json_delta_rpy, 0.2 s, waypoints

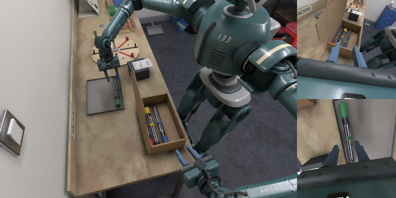R 473 -292 113, -3 18 -98, 98 -17 -6, 44. L 375 274 213, -2 -93 -38, -100 2 1, 34. Base. Camera 594 487 849, -25 -59 -77, -91 41 -2

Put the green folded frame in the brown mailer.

{"right": {"position": {"x": 3.8, "y": 2.6, "z": -1.7}, "rotation": {"roll": -0.1, "pitch": -0.6, "yaw": -1.6}}, "left": {"position": {"x": -0.4, "y": -0.2, "z": 0.2}}, "base": {"forward": -0.1, "left": -0.1, "turn_left": 0.0}}
